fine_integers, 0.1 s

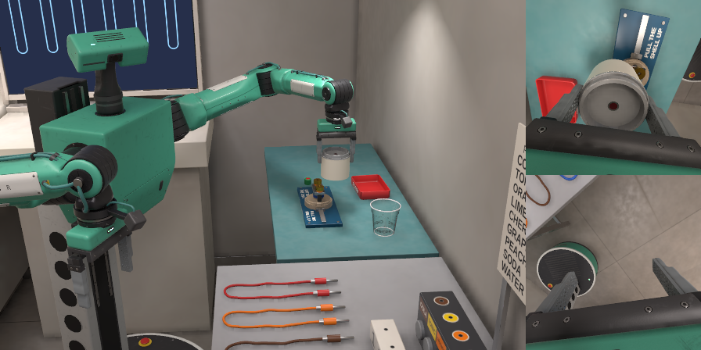R 424 -549 255, 0 0 -100, 0 -100 0, 110. L 574 380 169, -1 0 -100, -92 -40 1, 86. Base. Camera 1023 -1252 812, -36 85 -38, 92 38 -2
42371,-54932,25535,-31410,17,20,11000,57405,38021,16879,26282,-17175,-114,8616,0,0,0

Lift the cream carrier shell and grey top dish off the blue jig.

42438,-54938,25500,-31412,18,12,11000,61785,39137,14285,26330,-17200,-68,7619,1,6,1
